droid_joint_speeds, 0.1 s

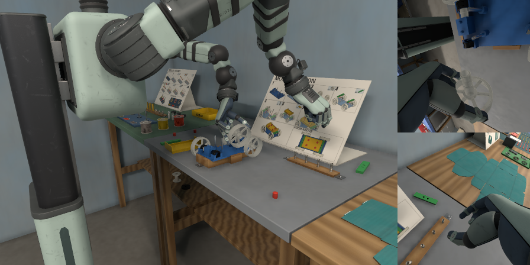R joints 126 24 34 102 60 7 76, 567 -280 170, 44 24 -86, 9 -97 -22, 18, tips 13 18 104, 13 60 105, 6 36 62, -9 34 56. L joints 94 8 79 88 56 -26 137, 416 -105 122, 22 -71 -67, 80 -26 54, 49, tips 13 3 105, 13 -80 107, 5 -37 53, -8 -36 47. Torso joints 757. Base. Camera -120 -728 374, 51 81 -28, 84 -54 -4

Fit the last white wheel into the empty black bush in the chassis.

[-0.48, -0.11, -0.27, -0.76, -0.54, 0.37, -0.63, 0.78, 0.000, 0.000, 0.000, 0.000, 0.000, 0.000, 0.000, 0.000, 0.000, 0.000, 0.000, 0.000, -0.58, 0.20, 0.12, 0.19, -0.43, 0.29, 0.22, 0.57, 0.000, 0.000, 0.000, 0.000, 0.000, 0.000, 0.000, 0.000, 0.000, 0.000, 0.000, 0.000, 0.000, 0.000, 0.000, 0.00]
